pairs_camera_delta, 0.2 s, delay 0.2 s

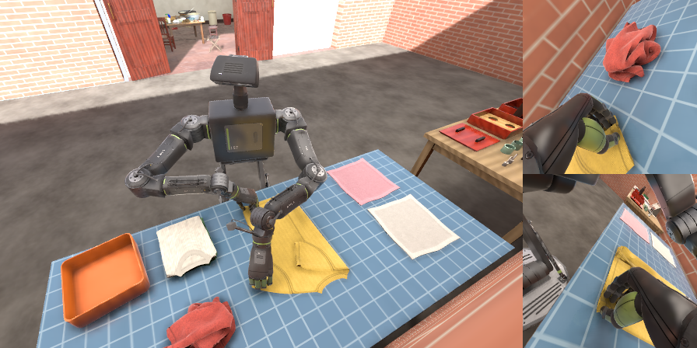R -61 145 1040, 0 74 67, 94 -24 26, 14, tips 15 31 124, 21 60 125, 4 59 125, -13 57 122, -28 61 109. L -18 355 812, 0 73 68, 9 -68 73, 15, tips 15 -30 125, 21 -60 126, 4 -60 126, -12 -61 122, -27 -64 109. Base. Camera 1607, 0 -74 -68

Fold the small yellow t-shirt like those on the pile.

R: position x=+3 y=+1 z=+3 rotation rx=+0.0 ry=-0.2 rz=+0.2 grip=-8 thumb thumb_x=+0 thumb_y=+0 thumb_z=+0 index index_x=+0 index_y=-6 index_z=+0 middle middle_x=+0 middle_y=-8 middle_z=+0 ring ring_x=+0 ring_y=-10 ring_z=-1 little little_x=+1 little_y=-8 little_z=+0 | L: position x=+0 y=+2 z=+3 rotation rx=+0.5 ry=+0.1 rz=-0.1 grip=-15 thumb thumb_x=+0 thumb_y=-8 thumb_z=+0 index index_x=+0 index_y=+9 index_z=+0 middle middle_x=+0 middle_y=+9 middle_z=+0 ring ring_x=+0 ring_y=+8 ring_z=+0 little little_x=+0 little_y=+6 little_z=+0 | base forward=+0 left=+0 turn_left=+0.0
